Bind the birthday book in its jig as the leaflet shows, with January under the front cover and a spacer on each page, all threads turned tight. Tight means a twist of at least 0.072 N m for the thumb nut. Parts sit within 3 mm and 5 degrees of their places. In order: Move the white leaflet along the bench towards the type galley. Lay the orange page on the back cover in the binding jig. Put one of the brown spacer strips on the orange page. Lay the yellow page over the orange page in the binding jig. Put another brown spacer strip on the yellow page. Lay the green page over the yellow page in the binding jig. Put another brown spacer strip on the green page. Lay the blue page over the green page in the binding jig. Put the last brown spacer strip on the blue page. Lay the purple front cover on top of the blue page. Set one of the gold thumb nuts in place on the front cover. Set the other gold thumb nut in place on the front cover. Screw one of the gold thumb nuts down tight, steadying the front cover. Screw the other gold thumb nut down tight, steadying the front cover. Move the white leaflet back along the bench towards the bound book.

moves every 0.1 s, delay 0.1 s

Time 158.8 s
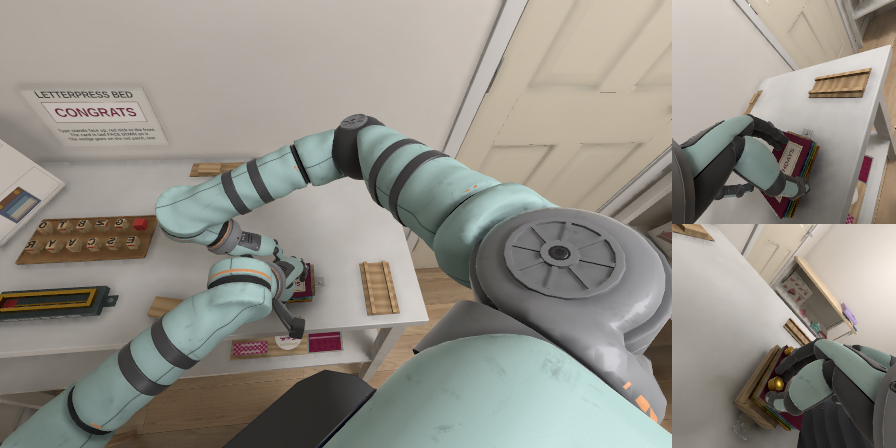C553 R471636325500600499600500505025t512521604i518558605m503558605e514569336 L487634310499600499464499407052t513493604i518428605m503428605e425603240 E460549

L499507499
hold
hold
hold
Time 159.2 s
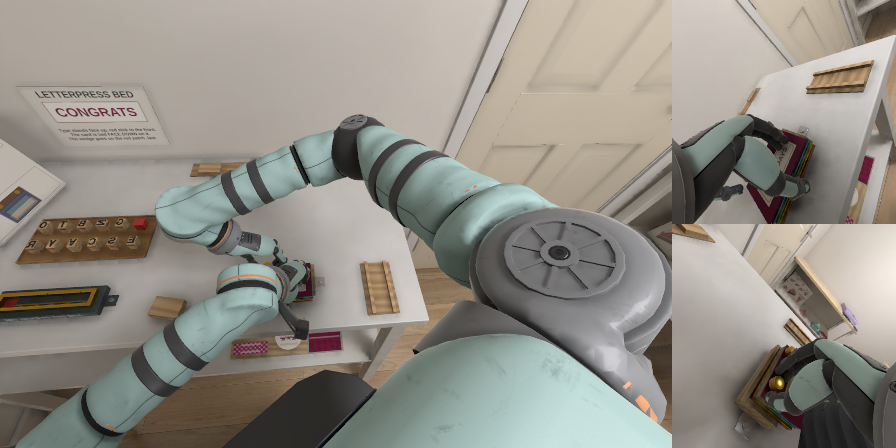C553 R471637326500600500600500505025t512521604i518558605m503558605e514569336 L488637310500600500464500407052t513493604i518428605m503428605e425603239 E460549

L500501499
L499505499
L499506499
L499508499m500499501
hold
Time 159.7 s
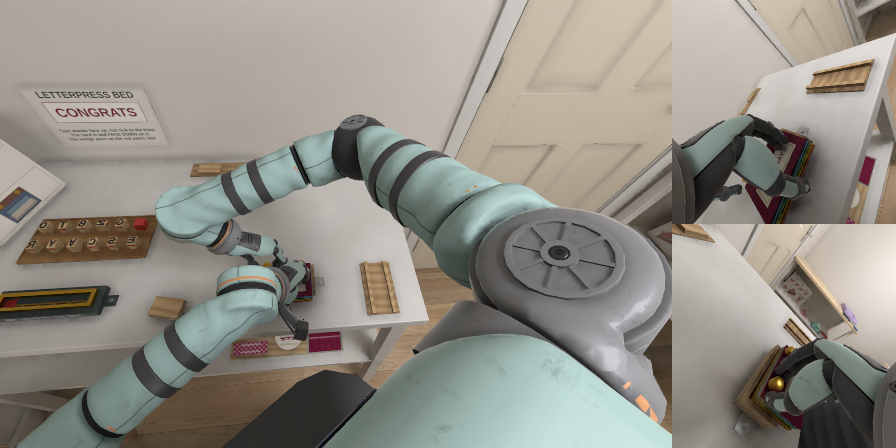C553 R471637326500600500600500505025t512521604i518558605m503558605e514569336 L488638311500600501464501407052t513493604i517428605m503429604e425604239 E460549

L499506499
R501499500
hold
hold
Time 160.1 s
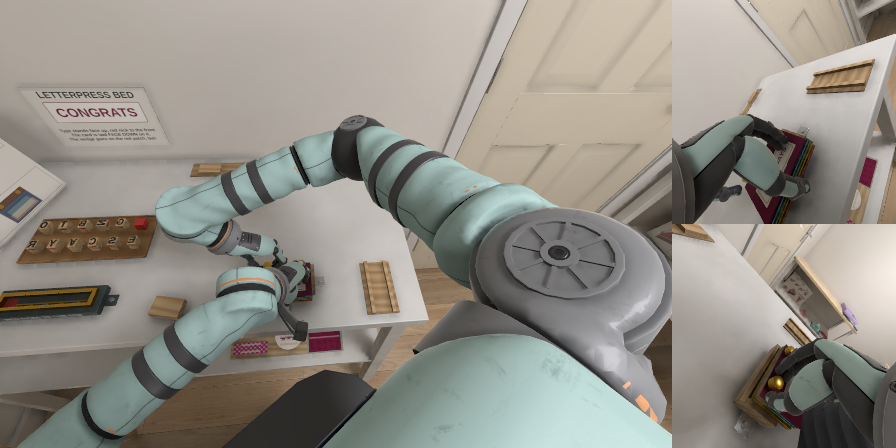C553 R471637326500600500600500505025t512521604i518558605m503558605e514569336 L488638311501600502464502407052t513493604i517428605m503429604e425604239 E460549

Lm500498502
Li501499501
Rt501504500i500496500m500496500
hold
R501499500500513500500m500496500 Lm500498502
R501499501500536500500t500503500i500496500m500496500
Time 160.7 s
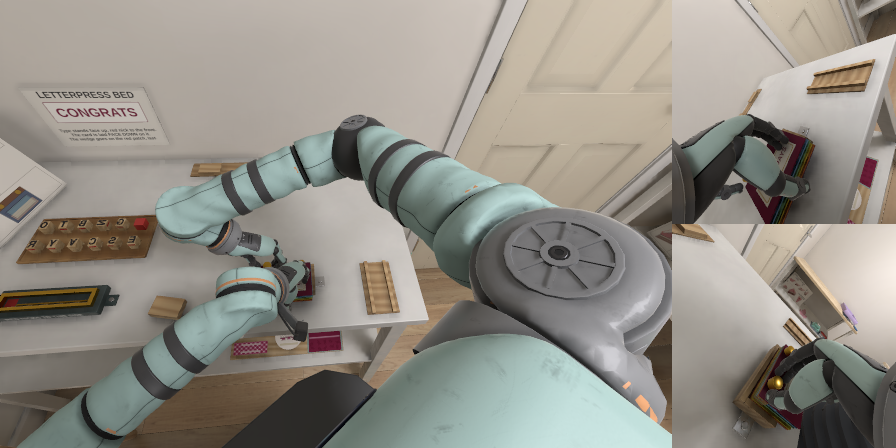C553 R471637326500600500600500497018t513524604i518555605m503555605e514569337 L488638311501600502464502407052t513493604i518428606m504428605e425604239 E460549

R501499501500550501500i500496500m500496500 L500506499
R501498501500554501500t500502500m500496500
R501498501499554500500t500503500i499501500
R501499500499554500500m501500500
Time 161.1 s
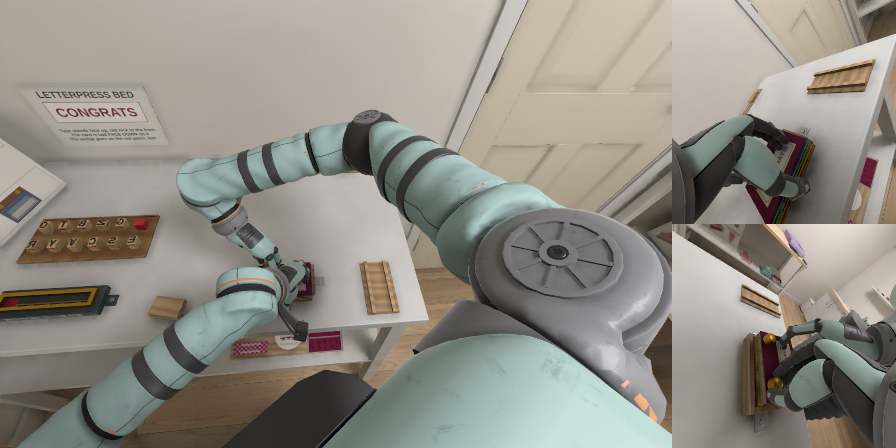C553 R472637326500600500567500426013t513526604i518553605m503551605e521569339 L488638311500600502464502407052t513493604i518428606m504428605e425604239 E460549

R501499500500554501500t500504499i499495499m501498499 Li500500499
R502499500500554501500t502516494i499486495m501494497
R502499500500555501500t504527487i499479491m500490495
R502499500500554501500t504527487i499480491 Lm500497502
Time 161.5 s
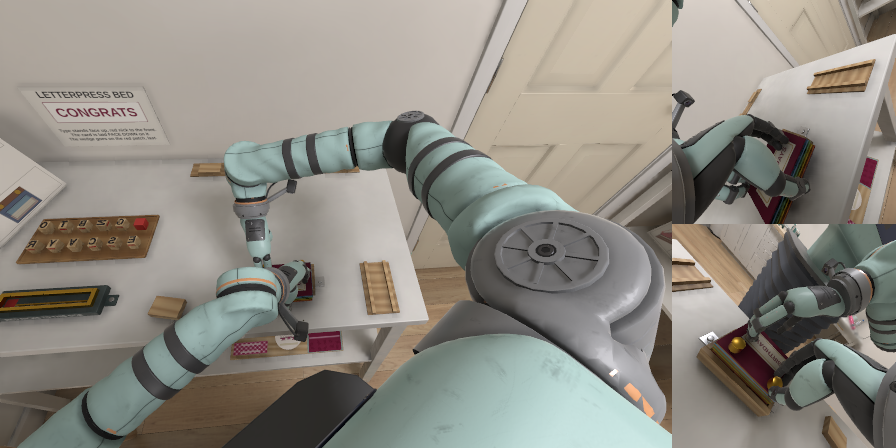C553 R472637326500600501490501400009t512529603i517552605m504549604e539570342 L488638311500600502464502407052t513493604i518428605m503428605e425604239 E460549

R502498499500554501500e545494500 L499505498
R502499499500554500500m501493497
R502499498500552500500t502524489m501494498 L499506498
R502500498500548501500t502522490i504481493
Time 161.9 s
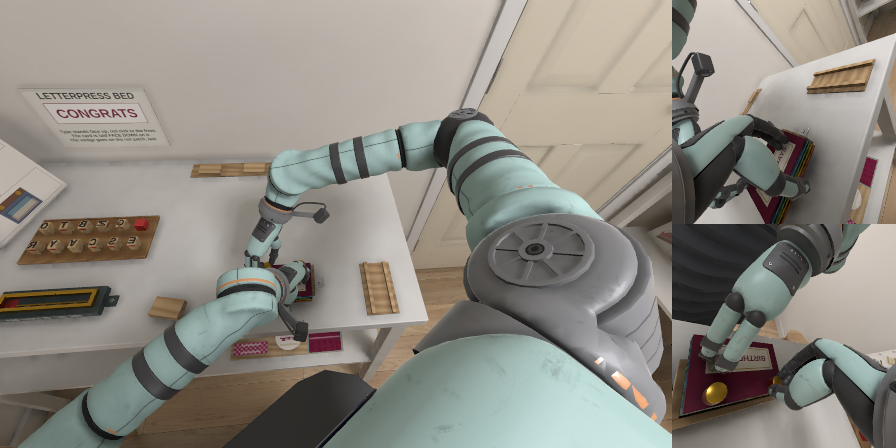C553 R472637326501600501420501440008t513530603i513553605m503549604e556567341 L487638311500600502464502407052t513493604i518428605m503428605e425604239 E460549

R501500497500541501500t501515494i503485495m500496498
R501499497500523501500t500504499i500496499m500499499 L499506499
R501499497500502501500t501499500i495501500m500500499
R501500499500479500500t502499500i497502500m500501499
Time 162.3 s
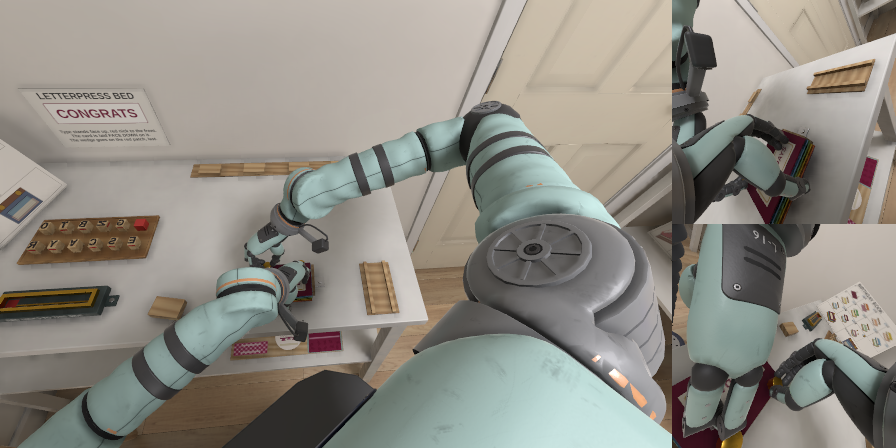C553 R472637326500600500404500472011t512529603i515554605m503551605e561565341 L487638311500600502464502407052t513493604i518428605m504428605e425604239 E460549

R500500500501462499500t502498500i498502500
R500499500500452500500t501498500i499502500m500501500
R499498499499447500500t500497500i499502499m500502500
R499498499499445500500t500498500i499501499
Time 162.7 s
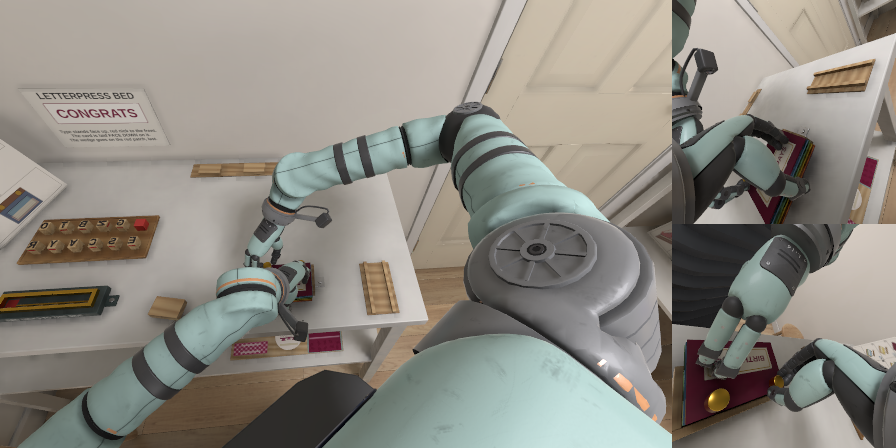C553 R472637326501600500435501424015t513527603i513557606m503552604e554566342 L487638311500600502464502407052t513493604i518428605m504428605e425604239 E460549

R499498499500445500500i500500499
R499498499500445500500t500498500i502499500m501502500
R498499499501445500500t500498501m501502501
R498499499501445500500t499497501i503499501m501502501
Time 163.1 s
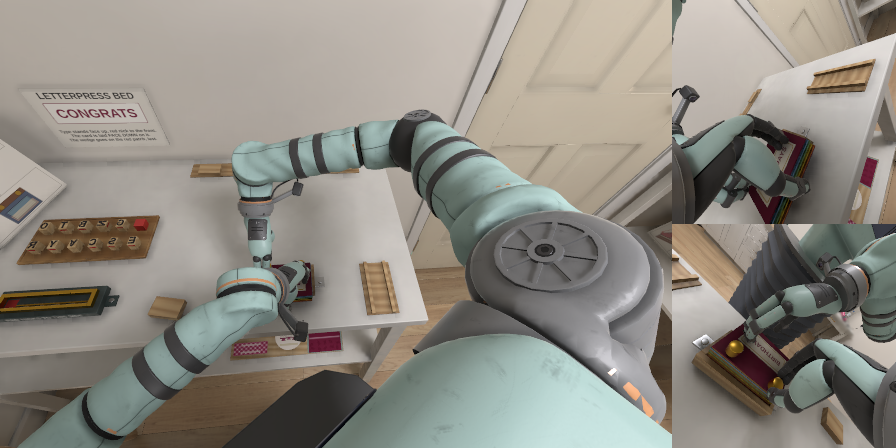C553 R472637326499600499523500403018t513525603i515556605m503554604e532570341 L487638311500600502464502407052t513493604i518428605m504428605e425604239 E460549

R499499499501445499500i503500501m500502501e458495492
R499499499501445499500
R499499499502445500500
R500499499502445500500
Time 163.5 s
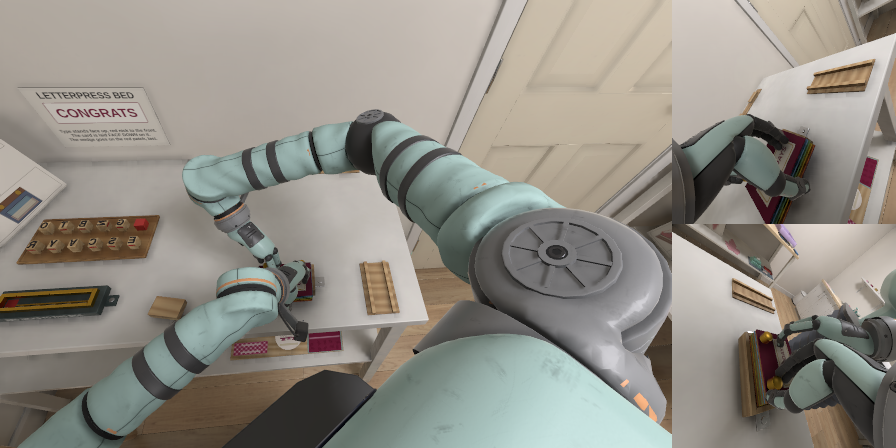C553 R471637326499600499588500452021t513523604i517556606m503556605e517568338 L488638311500600502464502407052t513493604i518428605m504428605e425604239 E460549

R500499499501446500500t500501500i500497499m500499500
R500498499501462500500t500505500i500494499m500495500
Ri500494500
R500499500501515500500i501500500m500495500
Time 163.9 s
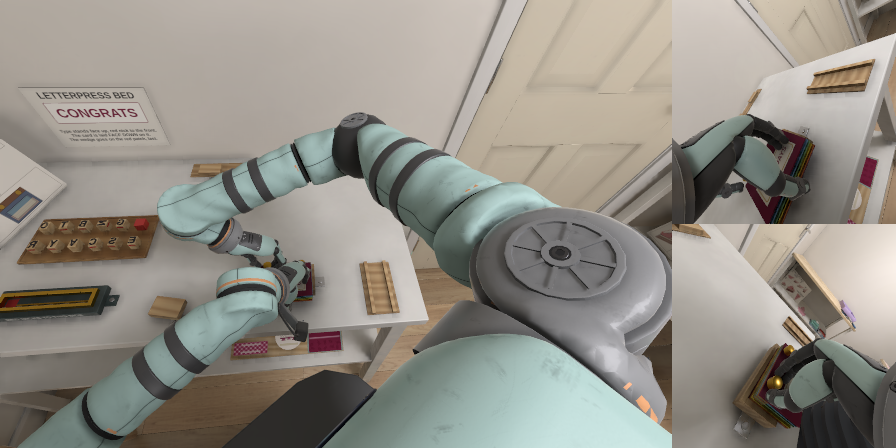C553 R471637326500600500600500505015t513526604i518554606m503553605e514569337 L487638311500600502464502407052t513493604i518428605m504428605e425604239 E460549

R500500500500540500500t500501500i500498500m500500499 Lm499497502
R500499501500552500500t501508497i500493497m500498498
R501499501500555500500t502516494i499487496m500496498 Lm499497503
R502499500500555500500t503523490i499483493m501493497
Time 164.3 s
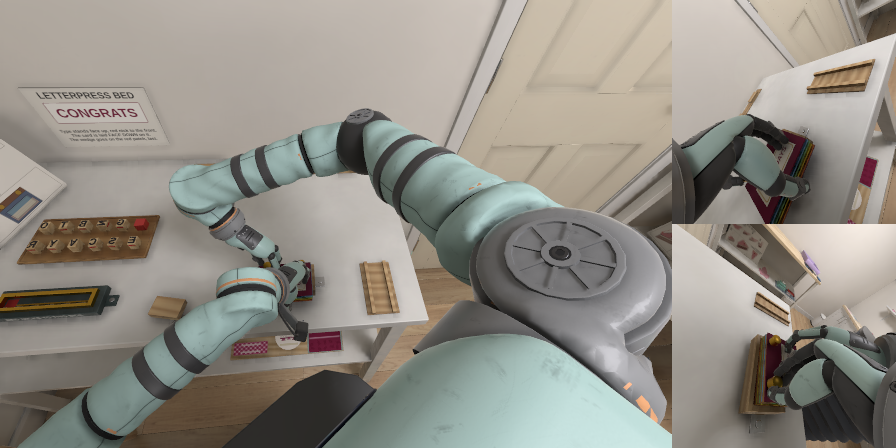C553 R472637326500600501579500438010t512529603i518553605m503551604e518568338 L488638311500600502464502407052t513493604i518428605m503428605e425604239 E460549

R502498500499554500500t504525488i499481492m501492497
R502498500499554500500m501494497
R502499499500554500500m500492497
R502500499500554501500t505522490i496485494
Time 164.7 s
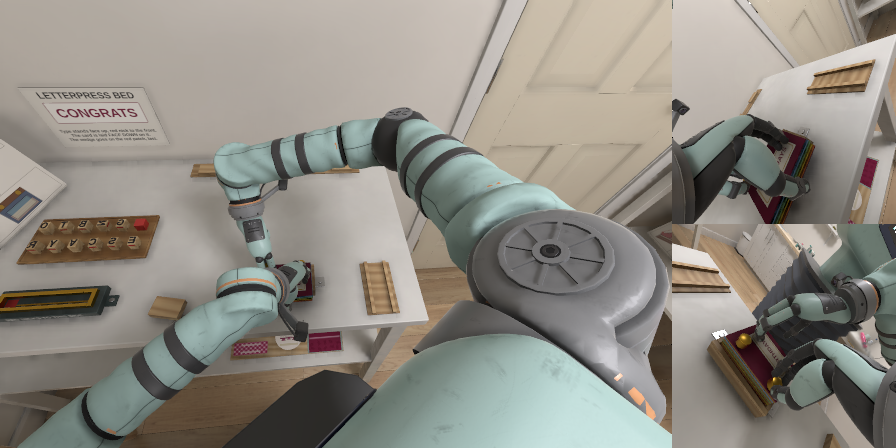C553 R472636326501600500507500400003t510533602i522547604m504550604e534569342 L488638311500600502464502407052t513493604i518428605m503428606e425604239 E460549

R502501498500555501500t504516494i495490496m500494498 L499506499
R502502499500555500500t504513495i496492497e545495500
R502503499500554500500t504510496i497493497m501497499 Lm501497501
R502503499500551500500t504506498i498495498m501498499
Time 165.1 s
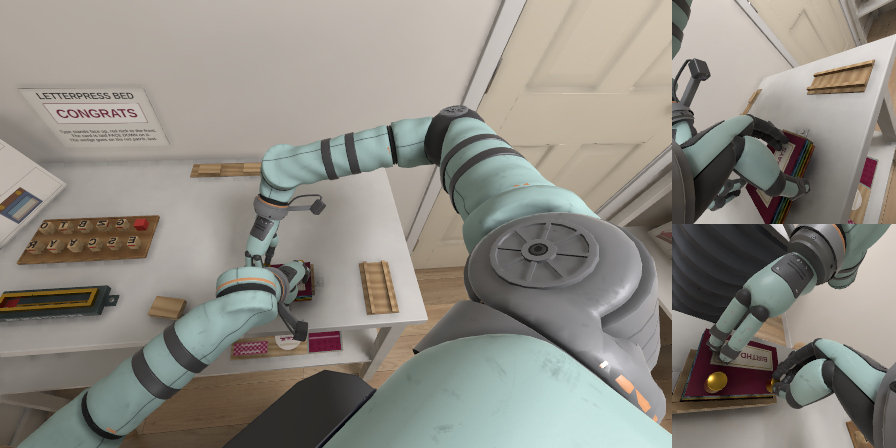C553 R472636327501600501430501428001t511535602i519548604m503548604e553566342 L487638312500600502464502407052t513493604i518428605m503428606e425604239 E460549

R502503499500546500500t503503500i498497499m501499500
R501503498500538500500t502500500i499498499m501500500
R501503498500521501500t502499500i499498500
R501503498t502499500i499499500m500501500 L499506499
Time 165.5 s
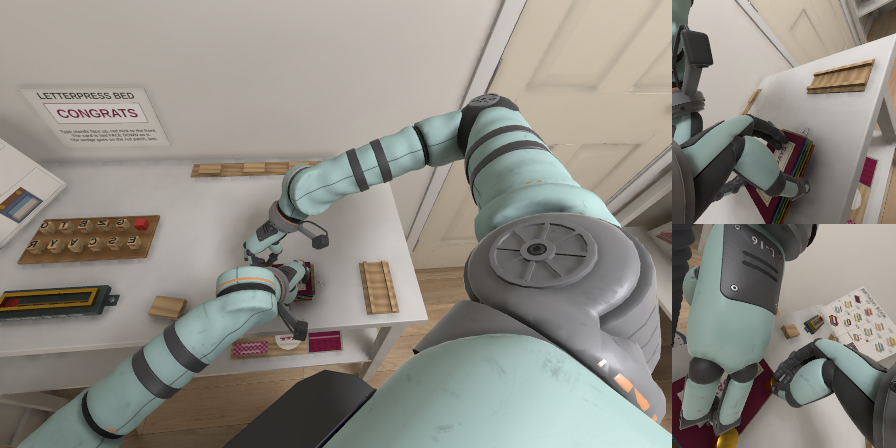C553 R472636326500600500403500475002t511534602i518548604m503549604e560563342 L487638312500600502464502407052t513493604i518428605m504428605e425604239 E460549

Rt502501500i499498500
Rt502505498i499496498m500499499
R500499500500500500500t503507498i499495498m500498499
hold
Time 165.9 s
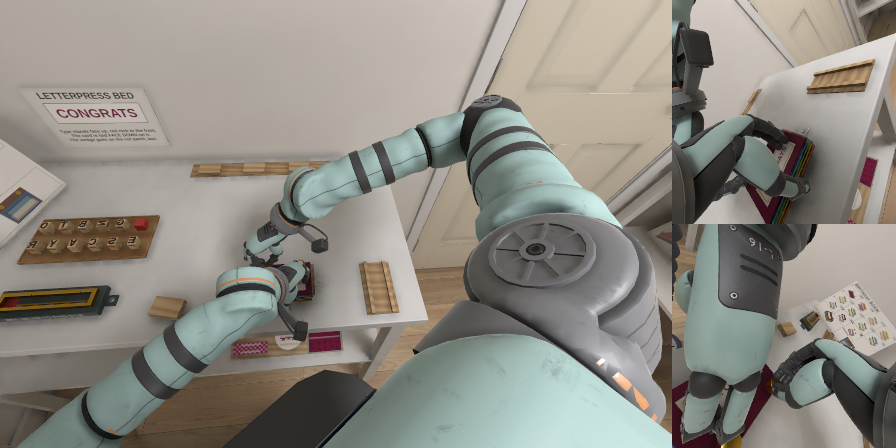C553 R472636326499600500403499476003t512534602i518548604m503549604e560563342 L487638311500600502464502407052t513493604i518428605m504428605e425604239 E460549

hold
R500499499
hold
R500501499500499500500t501502499i500497499m501500500
R501503499500495499500t501495501i500503500m500504500
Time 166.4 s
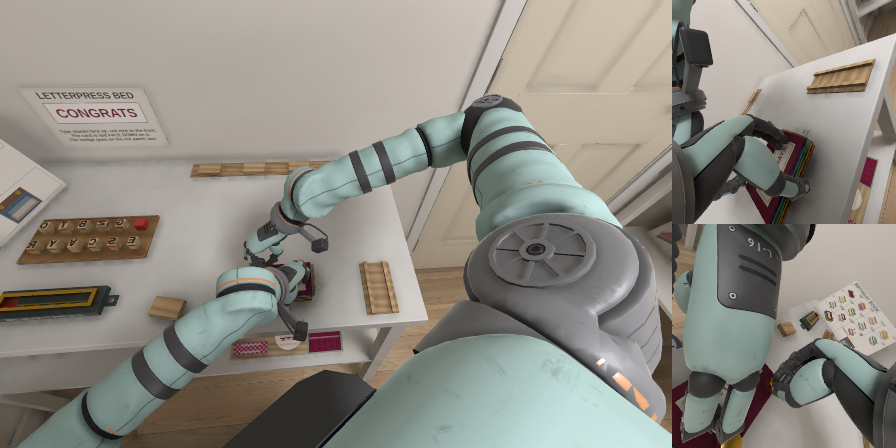C553 R472636326499600500403499475002t512534602i517549604m503549604e560563341 L487638311500600502464502407052t513493604i518428605m504428605e425604239 E460549

R502504499501480499500t501489502i500507501m500507501e492502501
R502504500501464499500t501488502i500508501m500507501e489512500
R501503501500454500500t501487503i501507502m500505501e481518500
R499500500499449500500t500494501i501504501 L499507499
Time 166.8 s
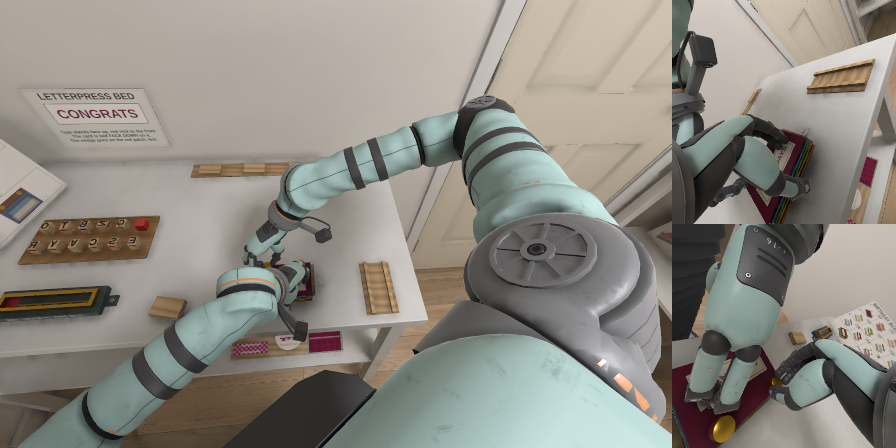C553 R473637326501600501419501442018t513525604i517555605m503555605e555567342 L487638312500600502464502407053t513493604i518428605m504427605e425604239 E460549

R498497500500446500500t500499500i500501500
R498498499500445500500i500499500 L499506498
R499498499500445500500 Lm500497503
R499498499500445499500i500499500
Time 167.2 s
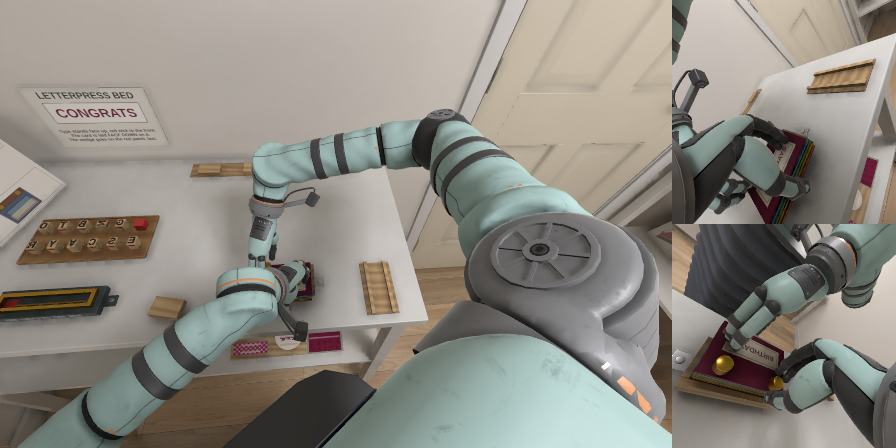C553 R472637326499600500487500401022t513522604i518557605m503556605e538570342 L487638311500600502464502407052t513493604i518428605m504428605e425604239 E460549

R499499499501445499500e452495494
R499499500501444500500 L499506498
R499498500501444500500
R499499499502445499500
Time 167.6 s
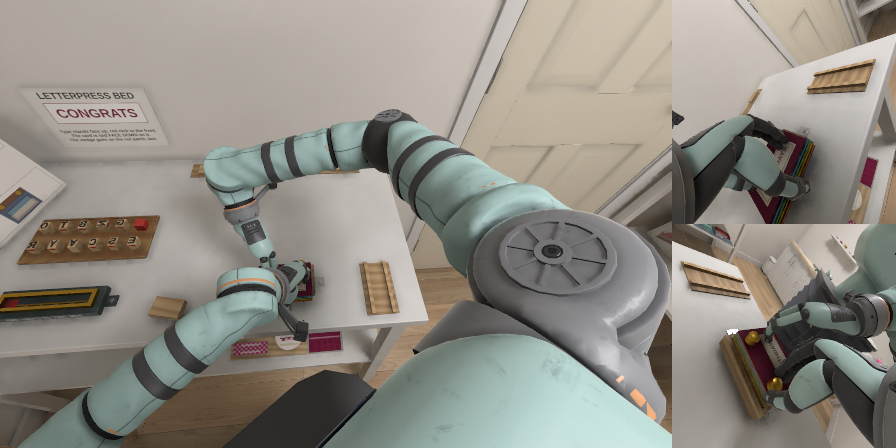C553 R472637326499600499565500424022t513522604i518556605m503556605e520569339 L487638311500600502464502407052t513493604i518428605m504428606e425604239 E460549

R499499499502445499500e475494493
R499499499501445500500
R500499500501458500500t500504500i500495500m500495500
R501499500501481500500
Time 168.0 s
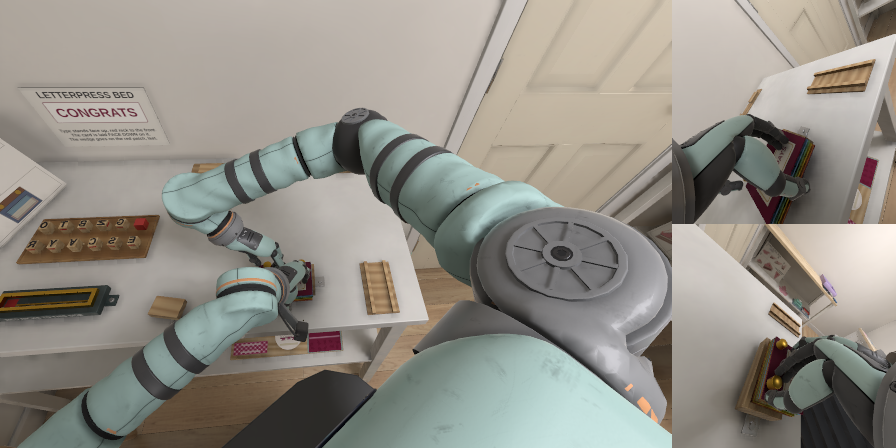C553 R471637326500600499600500495022t513522604i518556605m503556605e514567337 L488638311500600502464502407053t513493604i518428605m504427606e425604239 E460549

R501499500501509500500t500504500i500494500m500495500
R501499500500535500500t500504500i500500499m500497500 Lm499499501
R500499501500550500500t500501500i500496499m500499500
R500499501500554500500t501510497i499491497m500497499
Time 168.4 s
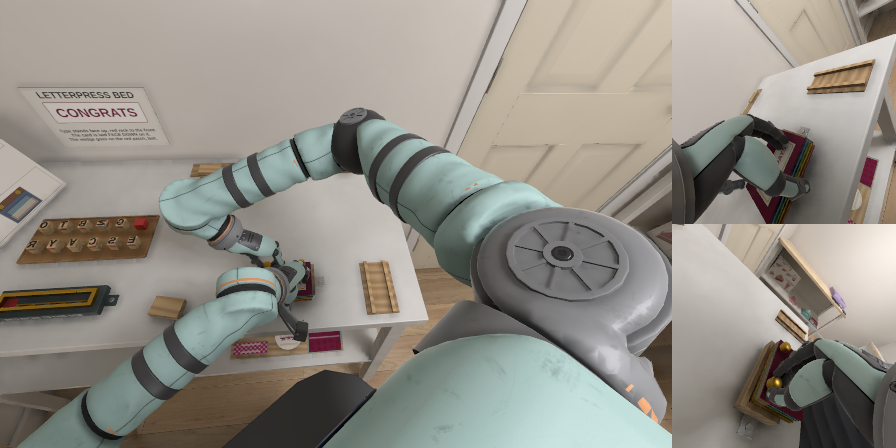C553 R472637326500600500595500470013t513526604i518553606m503551605e515567338 L487638311500600502464502407052t513493604i518428605m503427605e425604239 E460549

R501499500500555500500t502519493i499484495m500494497
R502498500500555500500t502523490i499483493m501492496 Lm500499502
R502498500499554500500t503521491m501494497
R501499500499554501500i498485494m501493497
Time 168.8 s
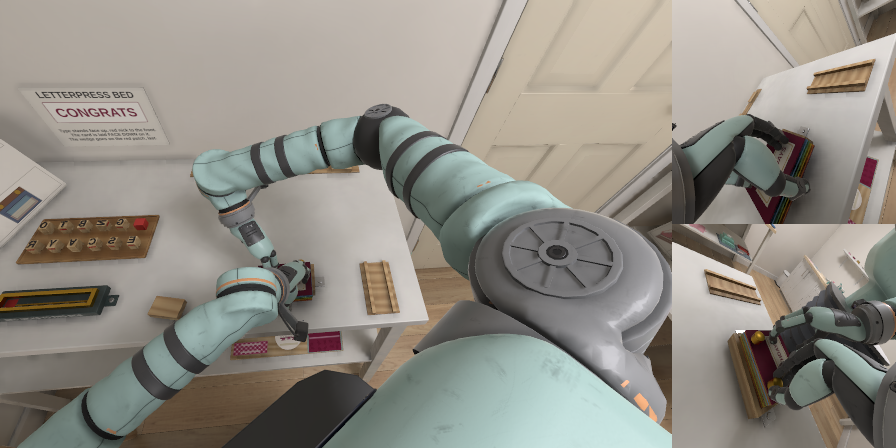C553 R472637326501600500541500409008t512529604i519550605m503550605e529568341 L488638311500600502464502407052t513493604i518428605m503428605e425604239 E460549

R502499499500554501500t504519492i498487495
R502498499500554500500t504517494i498488496
R502499499500554500500t504515495m500494498e544493501
R501499499501554501500t503513496i498490497m500495498 Lm501499502
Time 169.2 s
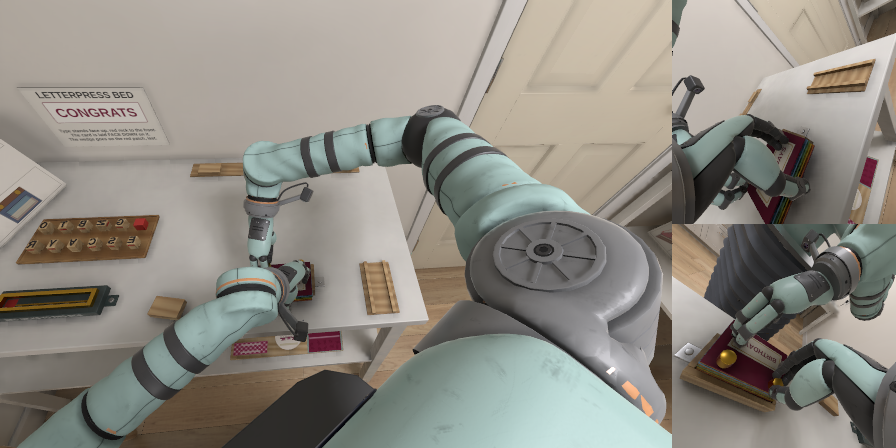C553 R472637326501600500460500408008t512529603i519550605m504551605e548567342 L487638311500600502464502407052t513493604i518428605m503428605e425604239 E460549

R502500499501552501500t503510497i498491497
R502500499500547500500t502508497i498491497m500496498
R501499499500541500500t501505499i499493498m500497499
R500499498500524501500t500502499i500497499m500499499
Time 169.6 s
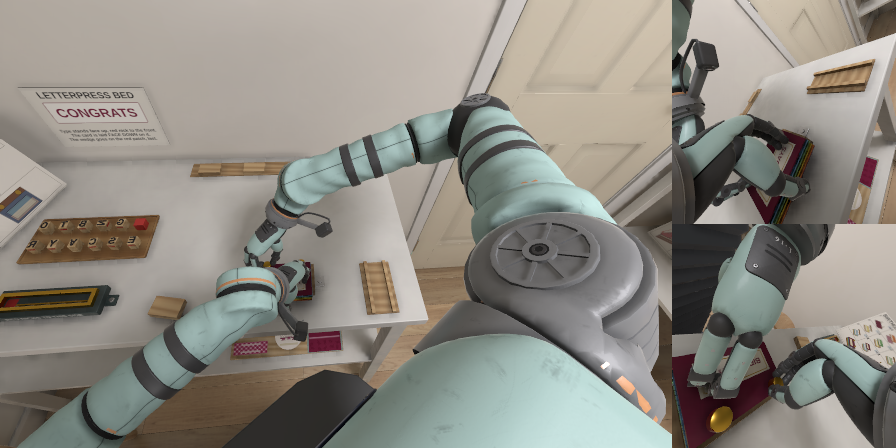C553 R472637326501600500408501461009t513529604i519551606m503551605e558561342 L487638311500600502464502407052t513493604i518428605m504427605e425604239 E460549

R501499498500506501500t499500500i501500500m500501500
R501500499500484500500t500500499i500502500
R501500500501467500500t501499500i500502500m500502500e488507501
R500499500500457500500t501498500i500502500m500502500
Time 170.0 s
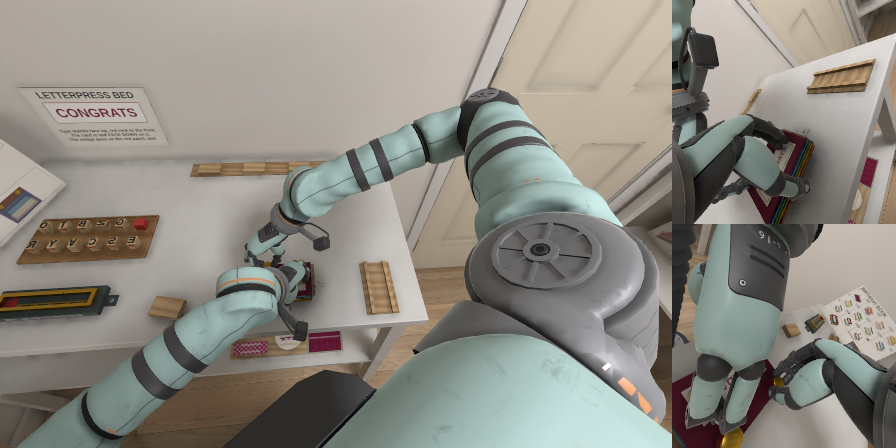C553 R472637326501600500409501458012t513528604i519553606m503553605e557562342 L487638311500600502464502407052t513493604i518428605m504428605e425604239 E460549

R499499499499450500500t500496501i500504500m500504500
R498498499500446500500t500497500m501504499
R498498499500445500500t500497500m501502499
R499498499500445500500t500498500i499501499
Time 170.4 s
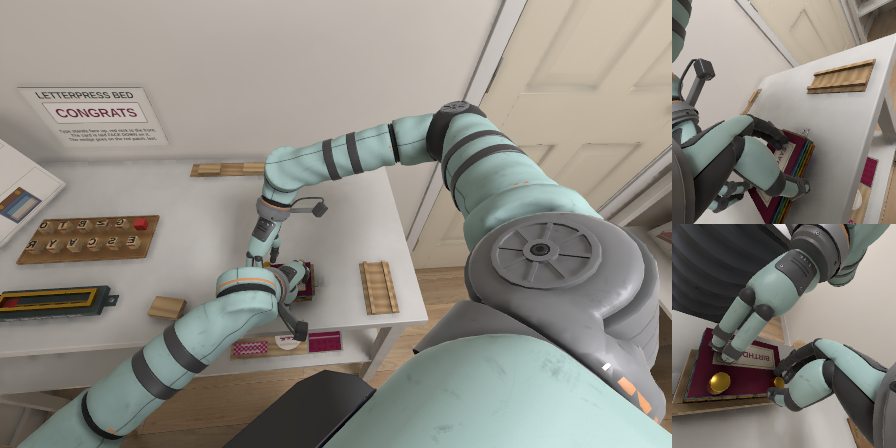C553 R472637326500600500463500407019t513525604i519557606m503557605e543568342 L487638311500600502464502407052t513493604i518428605m504428605e425604239 E460549

R499498499500445500500i499500499m500499500
R499499500501445499500t500499501
R498499500501445499500i499499500e456495492
R499499499501445500500t500499500
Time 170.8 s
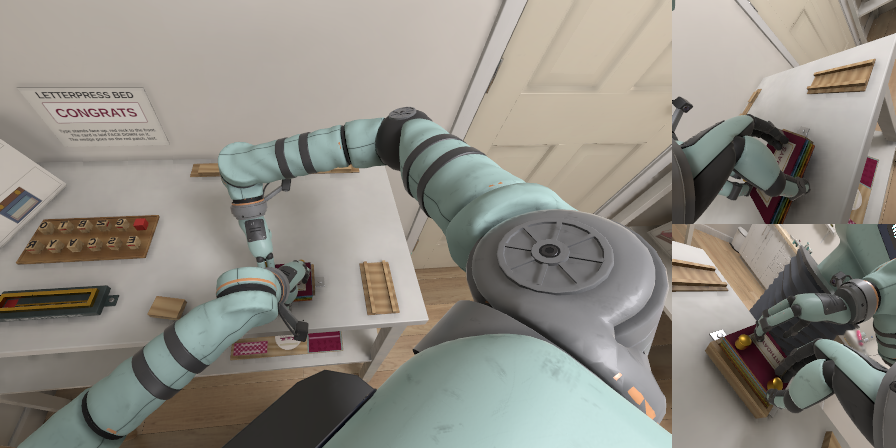C553 R472637326499600499544499410021t513523604i518557605m504556605e524568340 L487638311500600502464502407052t513493604i518428605m504428605e425604239 E460549

R499499499502445500500
R499498499502445500500e474494492 Lm499498502
R500499499502445500500
R500499499502454499500
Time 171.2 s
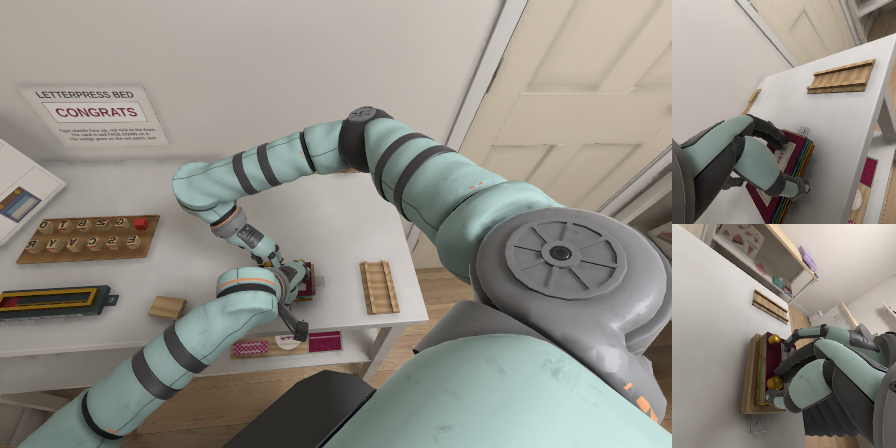C553 R472637326499600499593500463021t513523604i518556605m504556605e515566338 L488638311500600502464502407052t513493604i518428605m504428605e425604239 E460549

R500499499501475499500
R500499500
hold
hold
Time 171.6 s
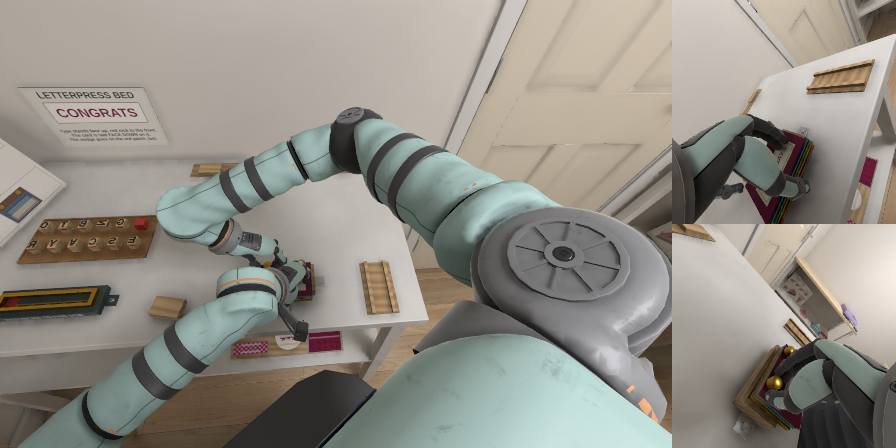C553 R471637326500600500600500506021t513522604i518556605m504556605e513567337 L488638311500600502464502407052t513493604i518428605m503428605e425604239 E460549

hold
Rt500501500i500498500
R500500500500505500500t500504500i500495500m500496500 Lm500498502
R500500500500524500500i500495500
R501499500500544501500i500499500
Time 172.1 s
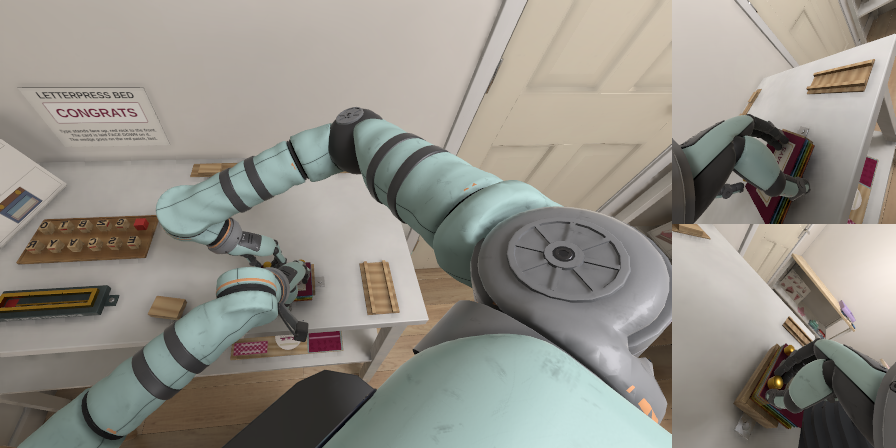C553 R471637326500600500599500489016t513525604i518554606m504553605e513566337 L488638311500600502464502407052t513493604i518428605m503428605e425604239 E460549

R501499501500553501500t500503500m500497500
R501499501500555500500t500503499i500495498m500499500 Lm500498503
R501499500500555500500t501514495i499488496m500497498
R502499500499554500500t503525489i499480492m500493496
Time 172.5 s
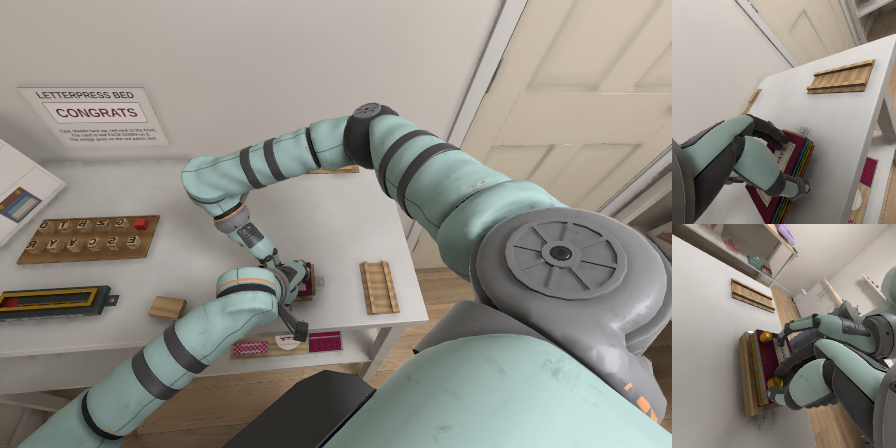C553 R472637326500600501559500420011t513528604i518552605m504551605e522566340 L488638311500600502464502407052t513493604i518428605m503428606e425604239 E460549

R502498500499554501500t504529486i499479491m500492496
R502498499500554501500t505528486 L499506498
R502498499500554500500t506528486i499479491e545497505
R501498499500555500500t506526487m501494498 L499506498
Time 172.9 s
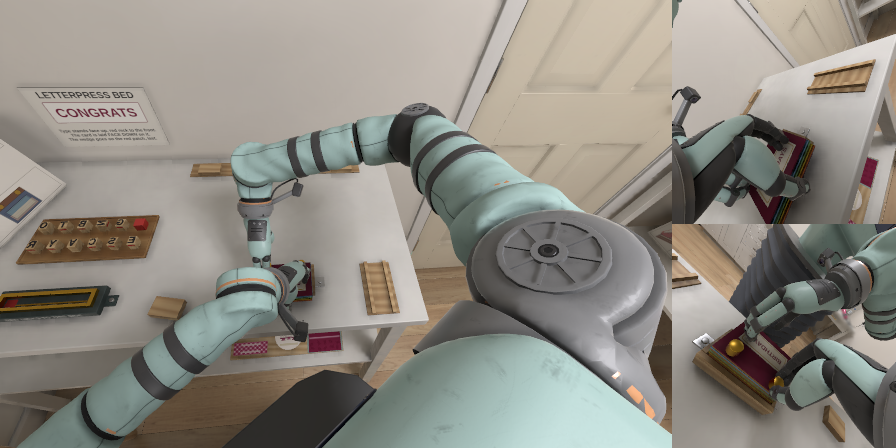C553 R472637326501600501480501402008t512530603i513552605m503549603e540567342 L487638311500600502464502407052t513493604i518428605m503428606e425604238 E460549

R501498498500555501500t504524489i503480492m501495499 L499505498m500497501
R502498498500553501500t503521491i501481493m501496499
R502499498500547501500t503518493i501483494m500497499e524482500
R501499498500541500500t502515494i503485494
